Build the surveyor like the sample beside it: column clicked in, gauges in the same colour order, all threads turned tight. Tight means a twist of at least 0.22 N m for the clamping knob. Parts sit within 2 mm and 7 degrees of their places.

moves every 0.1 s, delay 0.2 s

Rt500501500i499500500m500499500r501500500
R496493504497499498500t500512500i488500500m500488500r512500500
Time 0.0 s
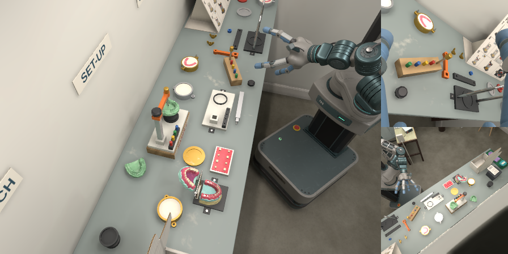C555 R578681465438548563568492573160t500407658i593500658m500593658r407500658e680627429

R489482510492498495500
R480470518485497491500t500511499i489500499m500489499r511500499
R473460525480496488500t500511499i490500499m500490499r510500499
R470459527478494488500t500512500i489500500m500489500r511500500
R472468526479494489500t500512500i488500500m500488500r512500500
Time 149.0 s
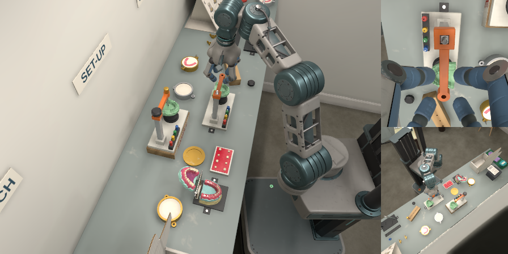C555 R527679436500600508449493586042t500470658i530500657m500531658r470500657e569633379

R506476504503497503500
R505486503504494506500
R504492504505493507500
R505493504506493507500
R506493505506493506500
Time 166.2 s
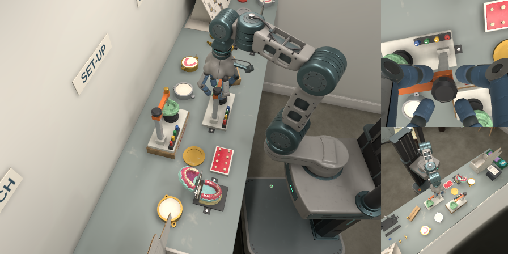C555 R523687422500600499415500448046t500467657i533500657m500533657r467500657e583627383

R501500500500443500500t500502500i498500500m500498500r502500500
R500500500500457500500t500511500i488500500m500488500r512500500
R500500500500476500500t500511500
R500500499500490500500t500504499i493500498m500493498r507500498
Rt500513494i480500490m500480490r520500490
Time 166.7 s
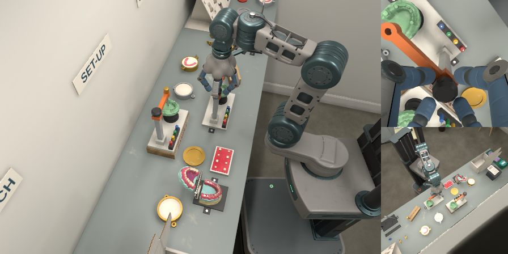C555 R523687422500600500482500402030t500476657i525500658m500525658r476500658e586627388

Rt500523487i466500478m500467479r533500479
Rm500467479r533500479
Rt500518491i472500484m500473484r527500484
R500499500501517500500t500517491
R500499500501539500500
R500499500500552500500t500518490i471500483m500472483r528500483
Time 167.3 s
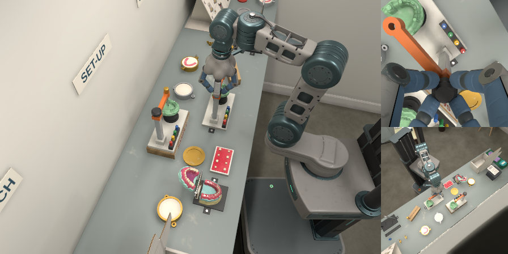C555 R523687422500600500476500403025t500478656i522500656m500522656r478500656e586627387

R500499500500556500500t500521489i467500480m500468480r532500480
R500499500500557500500t500523486i464500475m500464476r536500476
R500499500500556500500t500525485i462500473m500462474r538500474
R500499500500556500500
R500499500500556500500
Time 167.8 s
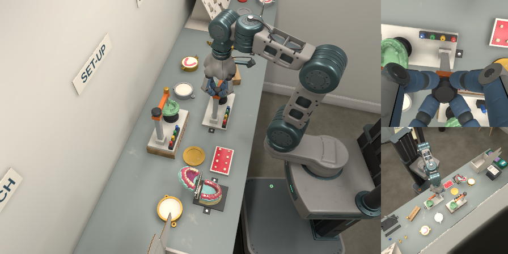C555 R523687422500600500409500459025t500478656i522500656m500522656r478500656e583627382

R500499500500556500500
R500499500500556500500
R500499500500556500500
R500499500500556501500
R500499500500557501500
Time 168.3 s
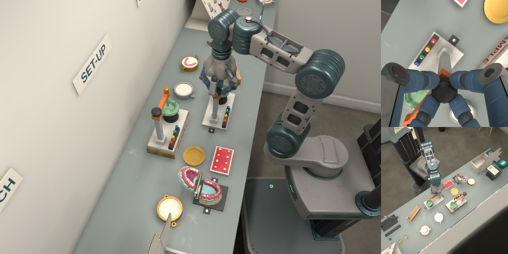C555 R523687422501600500419500558024t500478656i522500656m500522656r479500656e579627378

R500499500500557500500
R500499500499556500500
R500499500500556500500
R500499500500556500500
R500499500500556500500
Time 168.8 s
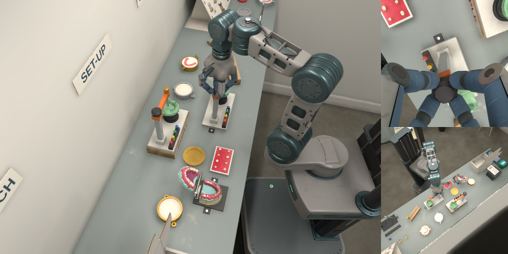C555 R523687422500600500520500598024t500478656i522500656m500522656r479500656e577627375

R500499500500556501500
R500499500500556501500
R500499500500556500500
R500499500500556500500
R500499500500557501500
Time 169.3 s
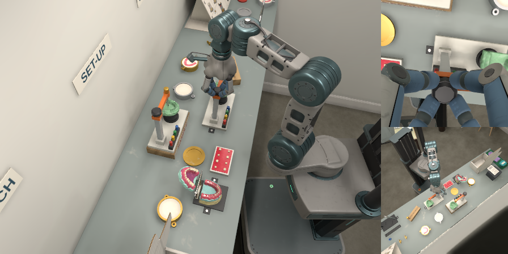C555 R523687422500600500590500543024t500478656i522500656m500522656r478500656e575627372

R500499500500556501500t500522487i465499477m500466477r535499477
R500499500500542500500t500510495i483500491m500483491r517500491
R500499500500524500500t500499500i501500500m500501500r499500500
R500499500500510500500t500498500i503500500m500503500r497500500
Rt500496500i504500500m500504500r496500500
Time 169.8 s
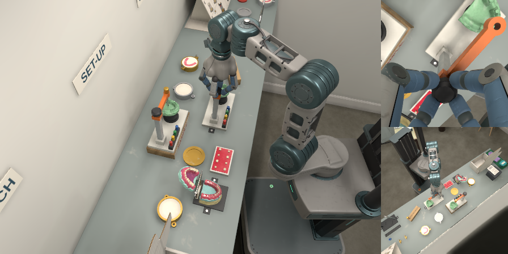C555 R523687422500600500588500453027t500477656i523500656m500523656r477500656e573628371

Rt500492500i507500500m500508500r492500500
Rt500492501i507500501m500508501r492500501
Rt500495501
Rt500498501
R500500500500484500500i502500500
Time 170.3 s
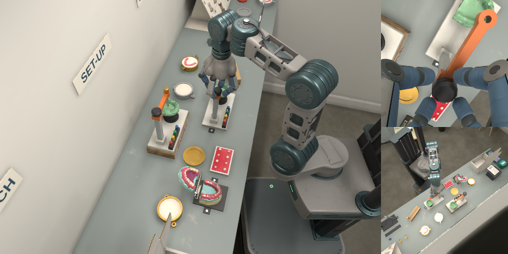C555 R523687422500600500587500451044t500468657i531500657m500531657r469500657e573628371

R500500500500461501500
R500500500500447500500
R500499500500443500500
R500500500500443500500
R500500501500443500500
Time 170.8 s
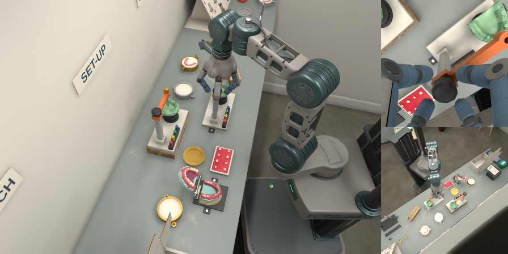C555 R523687422500600500598500518047t500467657i533500657m500533657r467500657e574627372

R500500501500443500500
R500500500500444500500
R500500500500444500500
R500500500500443500500
R500500500500443500500
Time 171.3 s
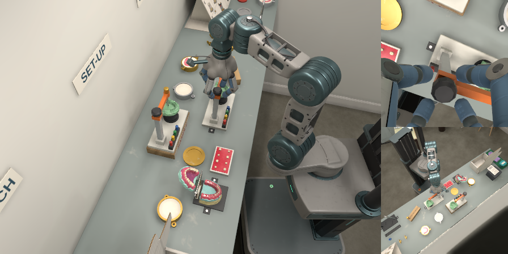C555 R523687422500600500534500594047t500467657i533500657m500533657r467500657e576627374

R500500500501443500500
R500500500501444500500
R500500500500444500500
R500500500500443499500
R501500501500443499500
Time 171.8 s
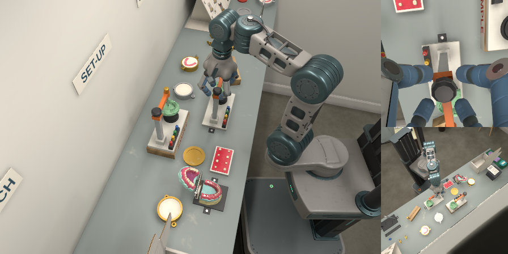C555 R523687422499600500443500582047t500467657i533500657m500533657r467500657e578627375

R500500500500443500500
R500500500500443500500
R500500500500444500500
R500500500501444500500
R500500500501443500500
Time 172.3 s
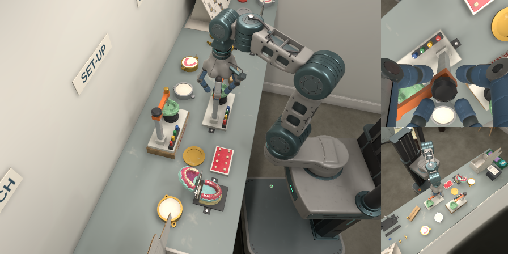C555 R523687422500600499400500491047t500467657i533500657m500533657r467500657e581627380

R500500500500443500500
R500500500500443500500
R500500500500444500500t500502500i498500500m500498500r502500500
R500500500500458500500t500512500i489500500m500488500r512500500
R500500500500477500500i489500500
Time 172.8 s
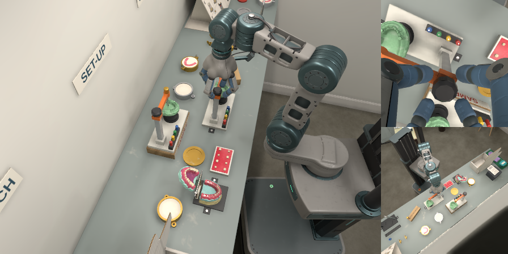C555 R523687422500600500459500409047t500467657i533500657m500533657r467500657e584627385

R500500500500490500500t500501499i498500499m500497499r503500499
Rt500508496i487500494m500487494r513500494
Rt500519489i471500483m500471483r528500483
Rt500527484i460500474m500460473r539500473
R501499500501501500500
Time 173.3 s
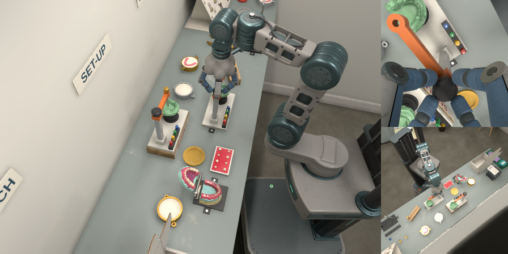C555 R523687422500600499490499400029t500476656i525500656m500524657r477500657e585627387

R500499500501517500500i463500475r537500475
R500499500500539500500t500524486
R500499500500553500500m500463474e492500487
R500499500500556500500
R500499500500556500500
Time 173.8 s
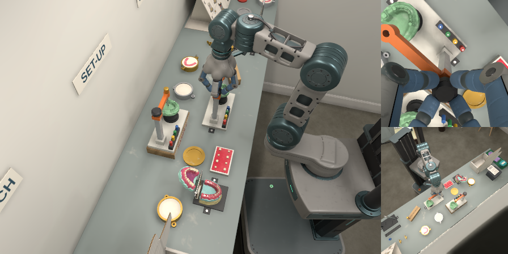C555 R523687422500600500454500411026t500478655i523500656m500522656r478500656e583627383

R500499500500557500500
R500499500500557500500
R500499500500556500500
R500499500500556500500
R500499500500557500500
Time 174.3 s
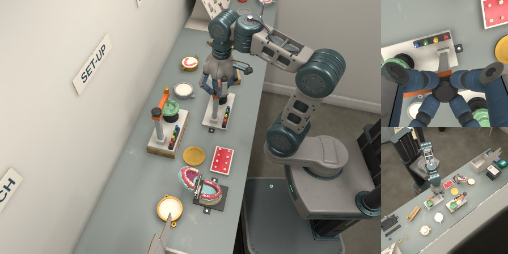C555 R523687422500600500400500495026t500478655i523500656m500522656r478500656e580627379

R500499500500557500500
R500499500500556500500
R500499500500556500500
R500499500500557500500
R500499500500557500500
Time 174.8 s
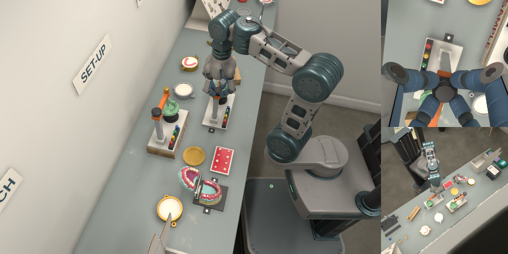C555 R523687422500600500446500584026t500478655i523500656m500522656r478500656e577627375

R500499500500556500500
R499499500500556501500
R499499500500557501500
R500499500500557500500
R500499501500556500500
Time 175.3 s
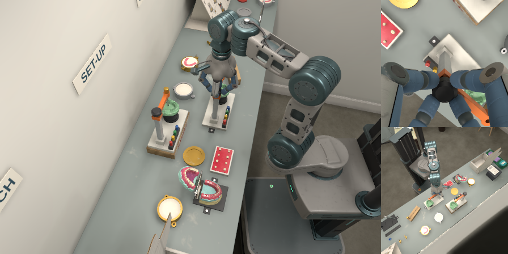C555 R523687422500600500546500589026t500478655i523500656m500522656r478500656e575627373

R500499501500556500500
R500499500500557501500e499501499
R500499500500557501500
R500499501500556501500t500521489i466499478m500465477r534499478
R500499500500543500500t500510496i483500492m500483492r516500492
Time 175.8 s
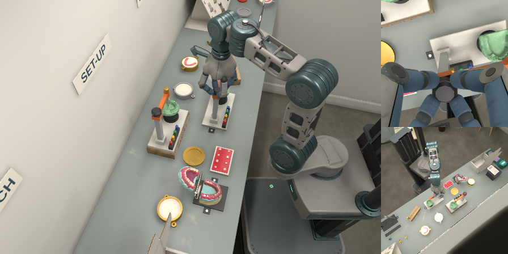C555 R523687422500600500600500505026t500478655i523500656m500522656r478500656e574628371

R500499500500524500500t500499500i501500500m500501500r499500500
R500499500500510500500t500498500i503500500m500503500r497500500
Rt500496500i504500500m500504500r496500500
Rt500493500i506500500m500507500r493500500
R500500500t500493501i506500501r493500501
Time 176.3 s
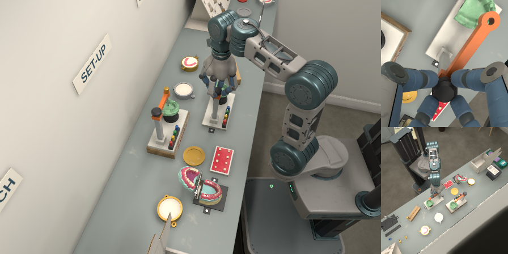C555 R523687422500600500588500453031t500475656i526500656m500526657r475500656e573628371

hold
Rt500498501i503500501m500503501
R500500500500493500500
R500500500500471500500r499500500
R500500500500451500500
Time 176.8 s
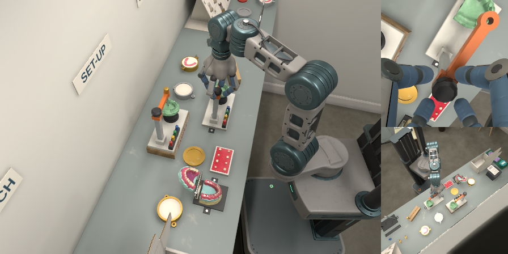C555 R523687422500600500589500454046t500468657i532500657m500532657r468500657e573628371

R500500501500443500500
R500500500500442500500
R500499500500442500500
R500499500500442500500
R500500500500442500500
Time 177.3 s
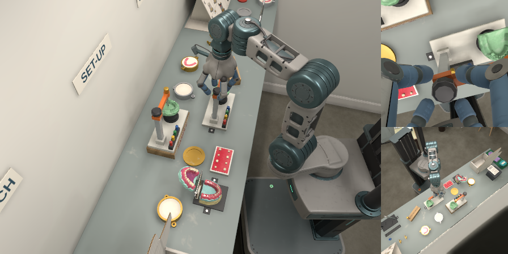C555 R523687422500600500585500552047t500467657i533500657m500533658r467500657e575628372

R500500500500442500500
R501500500500443500500
R501501501500443499500
R500501501500442500500
R499500500501442500500
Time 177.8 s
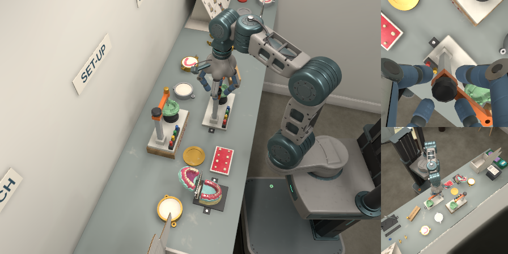C555 R523687422500600500506500600047t500467657i533500657m500533658r467500657e576627374

R500500500501442500500
R500500500500442499500
R500500500500442499500
R500500500500442500500
R500500500501442500500
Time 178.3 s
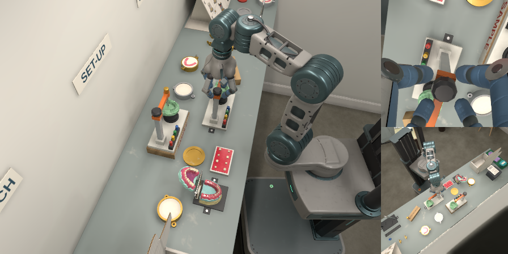C555 R523687422500600499415500553047t500467657i533500657m500533658r467500657e578627376

R500500500501442500500
R500500500500442500500
R500500500500442500500
R500500500500442500500
R500500500500442500500
